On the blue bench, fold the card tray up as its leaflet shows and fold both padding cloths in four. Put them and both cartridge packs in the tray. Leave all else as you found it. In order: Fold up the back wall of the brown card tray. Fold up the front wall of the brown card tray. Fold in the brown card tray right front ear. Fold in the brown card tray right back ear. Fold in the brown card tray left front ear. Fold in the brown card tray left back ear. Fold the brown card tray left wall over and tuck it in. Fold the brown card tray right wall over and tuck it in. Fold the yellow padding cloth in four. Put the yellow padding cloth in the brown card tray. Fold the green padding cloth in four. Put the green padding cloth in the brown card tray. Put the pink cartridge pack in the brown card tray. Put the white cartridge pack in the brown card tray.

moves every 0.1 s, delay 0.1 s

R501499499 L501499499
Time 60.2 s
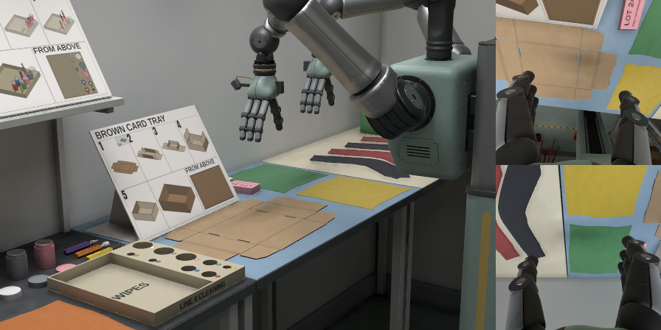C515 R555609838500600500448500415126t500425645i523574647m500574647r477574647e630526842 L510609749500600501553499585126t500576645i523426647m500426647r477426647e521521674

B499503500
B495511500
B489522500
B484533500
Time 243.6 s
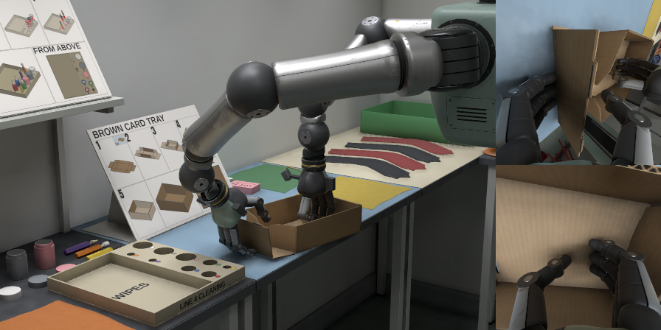C515 R540662708502600502558497581026t500480642i523524645m500524645r477524645e581549751 L501655677552573545555431548070t500545645i523457647m500458647r477458647e503558591

L499493498499500501500i500500499r500501500
L495487496498500502500t500496500i500502500m500502500r500502500
L493485495498500503500t500493500i500503500m500503500r500503500
L493485494498500503500t500492500i500504500m500504500r500504500
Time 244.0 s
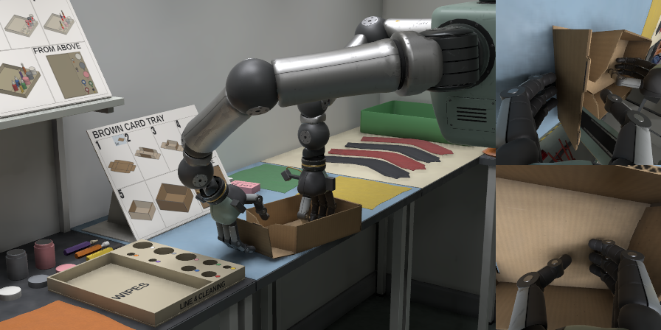C515 R540662708502600502558497581026t500480642i523524645m500524645r477524645e581549751 L500652676551573545555432548068t500544645i523458647m500458647r477459647e503555590

L492487493498500502500t500499500i500502500m500502500r500502500
L490489492497500502500t500498500i500505500m500505500r500505500
L488492491497500502500t500497500i500505500m500505500
L487495489498500502500t500495500i500505500m500505500r500505500
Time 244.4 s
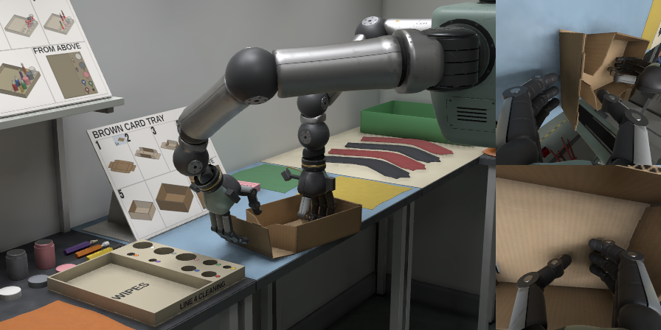C515 R540662708502600502558497581026t500480642i523524645m500524645r477524645e581549751 L496647672548577542558436551059t500539645i523461647m500462647r477462647e503550588

L486497487498500503500t500499500i500501500m500501500r500501500
L486499487498500503500t500496499i500502499m500502499r500503499
L488502490t500498500i500502500m500502500r500502500
L492506492i500501500m500501500r500501500
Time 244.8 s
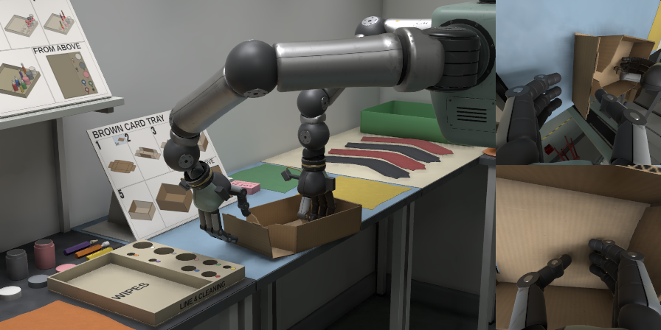C515 R540662708502600502558497581026t500480642i523524645m500524645r477524645e581549751 L490645667545580540560440553052t500536645i523465647m500466647r477466647e503547587

L496510496t500495499i500502500m500503500r500503500
L498513499500500499500t500499500i500501500m500501500r500501500
L502512502501500498500t500498500m500501500r500501500
L505509504502500497500t500501500i500502500m500501500
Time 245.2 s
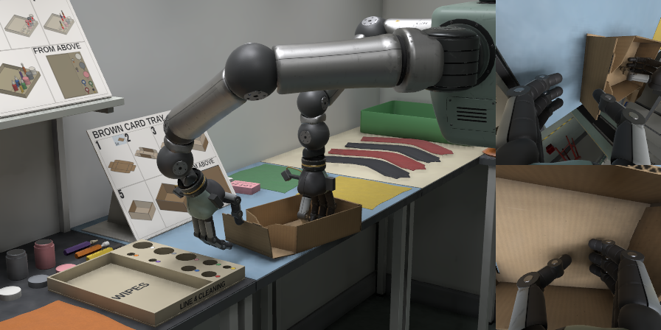C515 R540662708502600502558497581026t500480642i523524645m500524645r477524645e581549751 L487649664546580540560439553046t500532645i523467646m500468647r477469647e503550588

L507505506503500497500
L509502508504500497500
L511500509504500496500
L511500509504500495500
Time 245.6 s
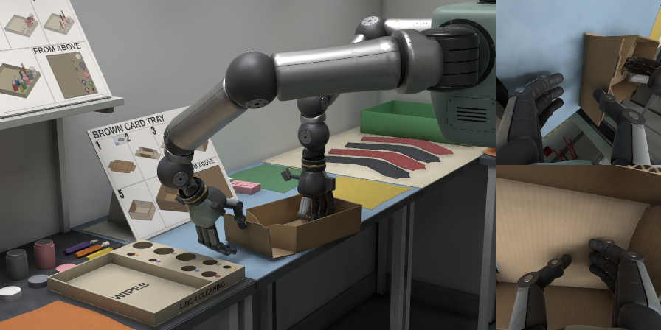C515 R540662708502600502558497581026t500480642i523524645m500524645r477524645e581549751 L490652666549576543557434550046t500533645i523469646m500469647r477469647e503553589

L511501509504500495500
L510500509505500495500
L509502509505500495500t500500501
L509503508504500495500
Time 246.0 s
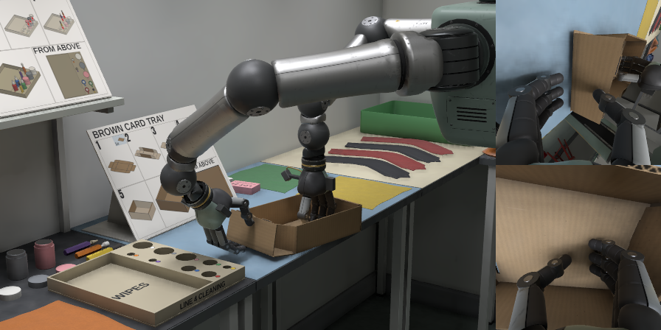C515 R540662708502600502558497581026t500480642i523524645m500524645r477524645e581549751 L494652670555568548552427545046t500532644i523469646m500469647r477469647e503557589

L509504507503500496500
L508504507503500496500
L507505506503500496500t500501500
L506504505503500497500t500502500
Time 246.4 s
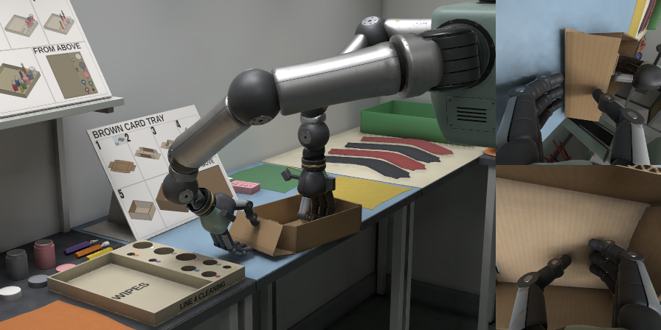C515 R540662708502600502558497581026t500480642i523524645m500524645r477524645e581549751 L498654673559562551546421541045t500532645i523469646m500469647r477469647e504561591

L504503503
hold
hold
hold
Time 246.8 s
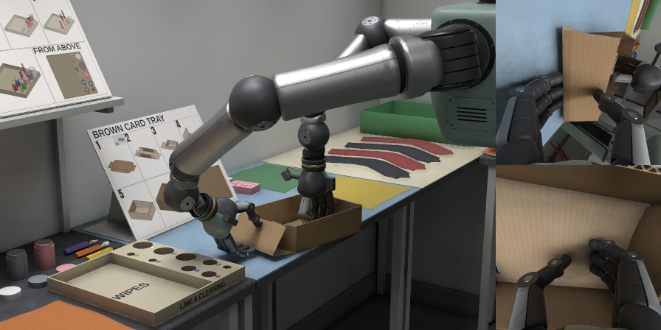C515 R540662708502600502558497581026t500480642i523524645m500524645r477524645e581549751 L499655675561559553544419538046t500533645i523469646m500469647r477469647e504564592

L501499501t500503500i500499500m500499500r500499500
L502499502500500500500t500504500i500498500
L502499502500500499500t500505500i500497500m500497500r500497500
L502500501501500499500i500498500m500498500r500498500
Lt500505500i500497500m500497500r500497500
hold
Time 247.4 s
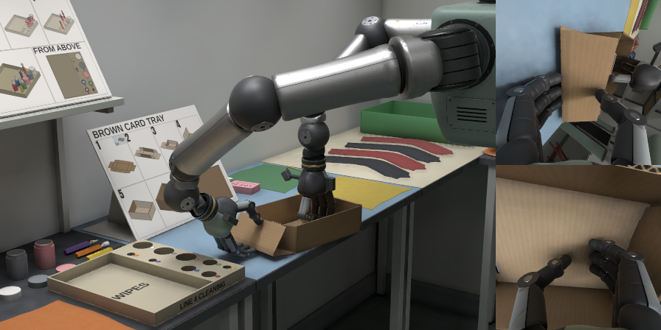C515 R540662708502600502558497581026t500480642i523524645m500524645r477524645e581549751 L499655675562558554543418538052t500536645i523467646m500467647r477467647e504564592

Lt500504500
hold
L501500501
Lt500501500
L501500501500500499500t500499500
hold
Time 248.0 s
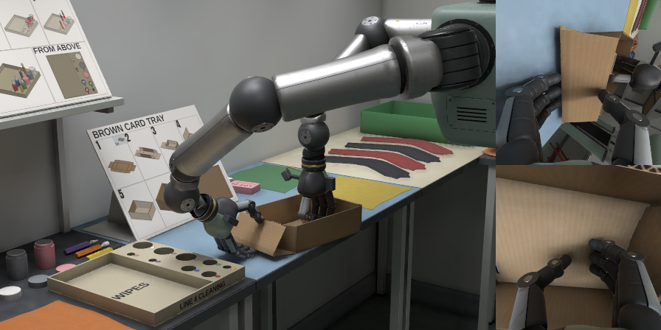C515 R540662708502600502558497581026t500480642i523524645m500524645r477524645e581549751 L499655675562557554543418537057t500540645i523465646m500465647r477465647e504564592

Lt500498500
L502500501499500501500i500499500
L502500502498500503500t500498500
L503500502496500505500t500498500
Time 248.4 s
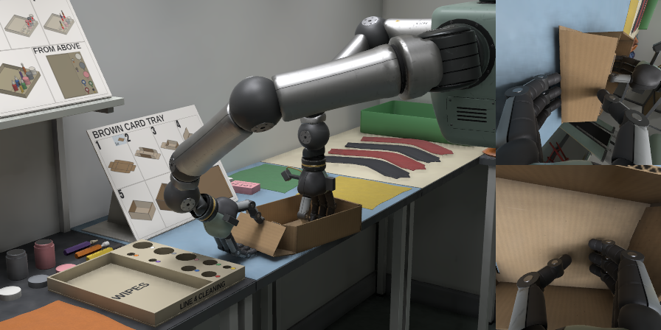C515 R540662708502600502558497581026t500480642i523524645m500524645r477524645e581549751 L500655675561558553544419538056t500539645i523465646m500465647r477465647e504564592

L503500502495500506500t500498500i500499500
L503500502494500506500t500498500
L503501503494500506500t500498500
L504501503494500507500t500498500
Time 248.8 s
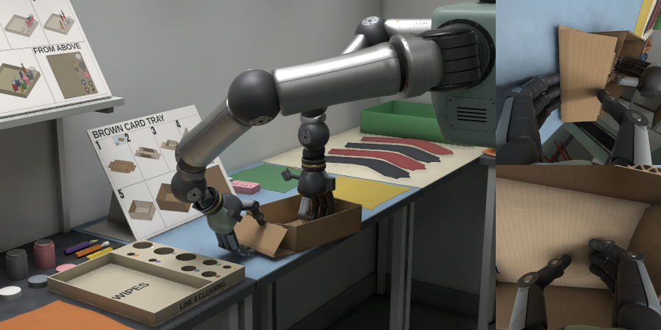C515 R540662708502600502558497581026t500480642i523524645m500524645r477524645e581549751 L500656676556567549550426544056t500538645i523464646m500465647r477465647e504561591

L504501503493500508500t500498500
L504501503494500507500t500498500
L503499503496500505500t500498500
L503498502497500503500
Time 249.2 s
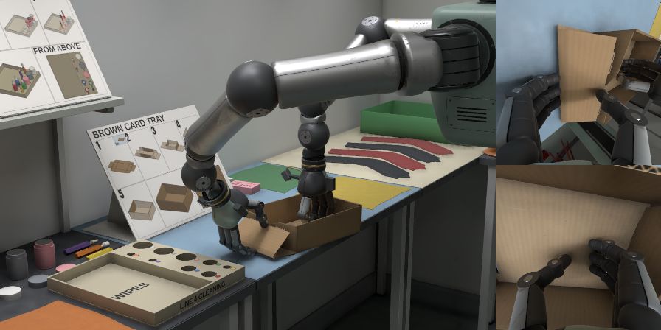C515 R540662708502600502558497581026t500480642i523524645m500524645r477524645e581549751 L501656677549576543557435550055t500537645i523464646m500464647r477464647e503557591

L502498502498500502500i500501500
L502498502498501502500
L502498502
L502498502499500501500
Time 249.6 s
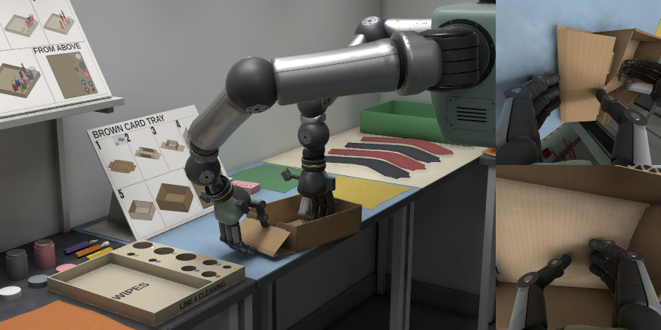C515 R540662708502600502558497581026t500480642i523524645m500524645r477524645e581549751 L502655677546579540560439552055t500536645i523464646m500464647r477464647e503556592

L502499502499500501500
hold
Lt500501500
hold
Li500502501
L502499501
Li500502500
Lt500502500i500501500r500499500
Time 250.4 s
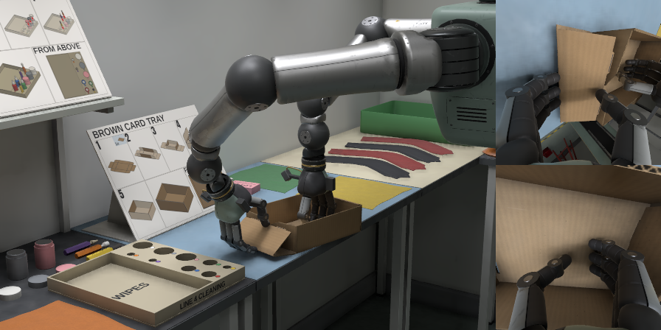C515 R540662708502600502558497581026t500480642i523524645m500524645r477524645e581549751 L502655677546580539560440553055t500537645i523464647m500464647r477464647e503555592

L501500501
L501501501t500503500m500500499
R503509501 L500501500t500503500i500500499m500499499r500499500
L500501500t500503500
L500502500501500499500t500503500i500499499m500498500r500498500
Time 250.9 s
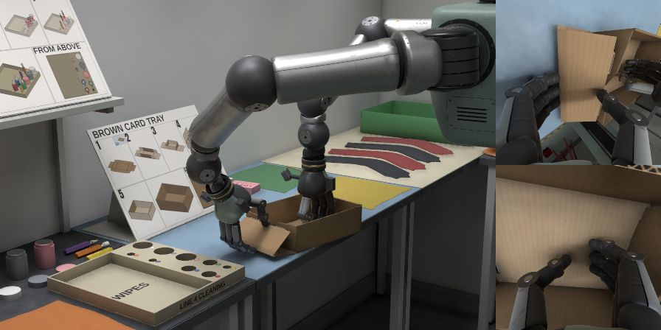C515 R540662708501600502558497581026t500480642i523524645m500524645r477524645e581549751 L502655677546580539560440552057t500539645i523464647m500464646r477463647e503555592

R503510501 L500502501502500498500t500503500i500498500m500498501
L500502501502499497500t500503500i500498500
L501502501502500497500t500503500r500499500
Li500499500
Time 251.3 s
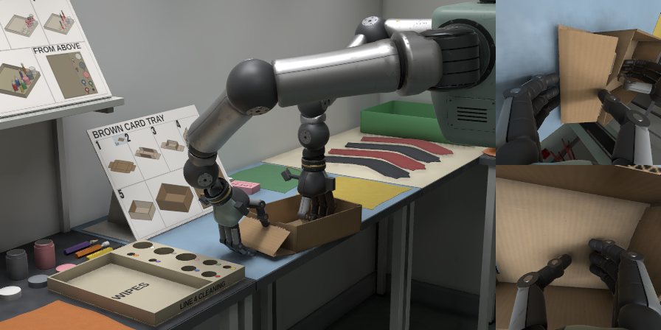C515 R540662708502600502558497581026t500480642i523524645m500524645r477525645e581549750 L501656677548577542558436551061t500541645i523462646m500461647r477462647e503557592

L501500501m500499500
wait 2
L502500501t500501501
L502500502m500498500
L503500503
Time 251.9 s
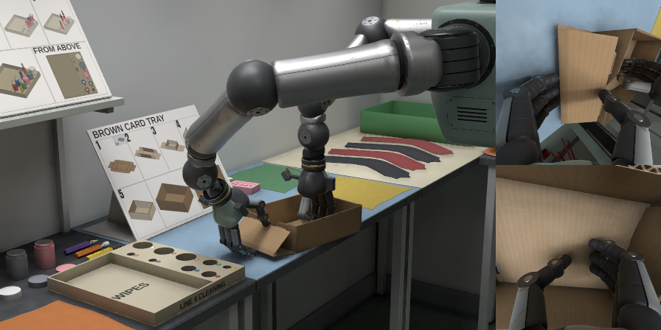C515 R540662708502600502558497581026t500480642i523524645m500524645r477525645e581549750 L502656677549576542558435550062t500542645i523462646m500462647r477462647e503557592

L503500503
hold
Lt500501500
L502500502t500500499
L502499502500500501500t500499500
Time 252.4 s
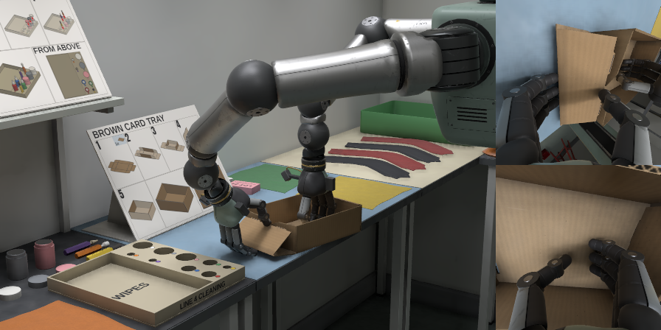C515 R540662708502600502558497581026t500480642i523524645m500524645r477525645e581549750 L502656677549576542557435550063t500541645i523461646m500461647r477461647e503557592

L502498502499500501500
L502498502499500501500i500500501
L502498502t500501500m500501500
L502498501499500501500
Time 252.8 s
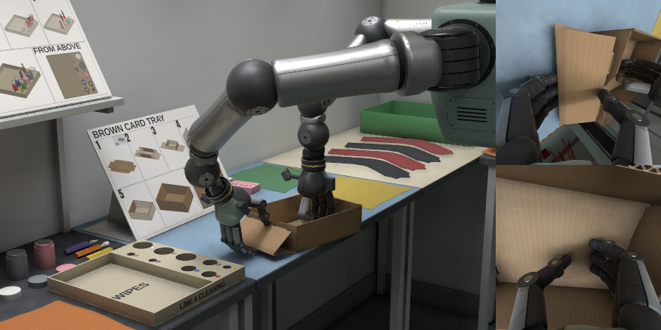C515 R540662708502600502558497581026t500480642i523524645m500524645r477525645e581549750 L502656678548577542558436551062t500540645i523460646m500460647r477461647e503557592

L502498501
Li500502500
Lm500502500
hold
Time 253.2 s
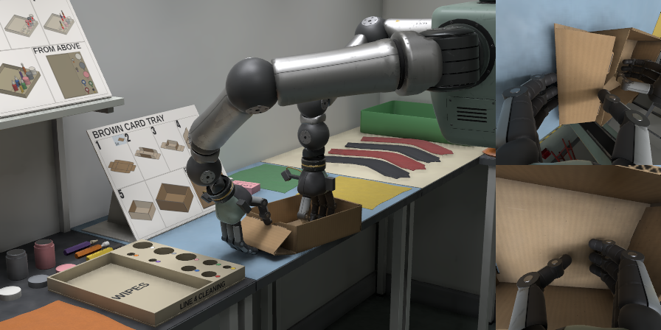C515 R540662708502600502558497581026t500480642i523524645m500524645r477525645e581549750 L503655678547578541559437551063t500541645i523460647m500460647r477460647e503556592

Li500502499r500502500
Lm500502500
Lt500499500m500501500r500501500
L501499501t500499500i500502500m500502500r500501500
L501498501501500499500i500501500m500501500
Lt500496500i500502500m500502500r500502500
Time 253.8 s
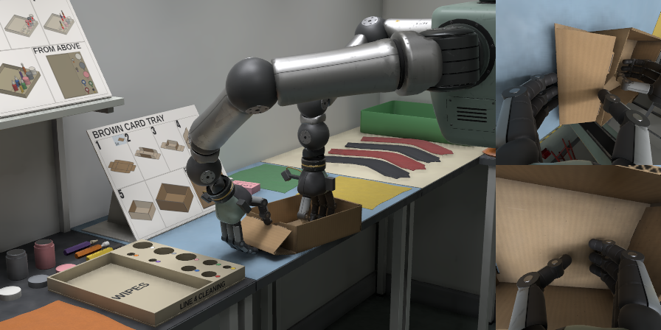C515 R540662708502600502558497581026t500480642i523524645m500524645r477525645e581549750 L503655678547578541559437551062t500540645i523460646m500460647r477461647e503556592

L501498501501500499500t500493500i500504500m500504500r500504500
L502496502t500489498i500506499m500506499r500506499
L503495503499500501500
L504494504498500503500t500493499i500506500m500506500r500506500
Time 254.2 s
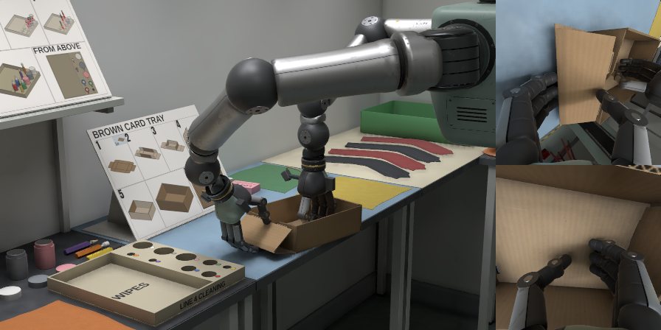C515 R540662708502600503558497581026t500480642i523524645m500524645r477525645e581549750 L503654678549576542558436550058t500537645i523461647m500461647r477461647e503556591

L505493505497500503500t500495500i500505500m500505500r500505500
L506493505497500504500t500497500i500504500m500504500r500504500
L506493506497500504500t500498500m500504500r500504500
L507493506496500504500t500499500i500504500m500503500r500503500
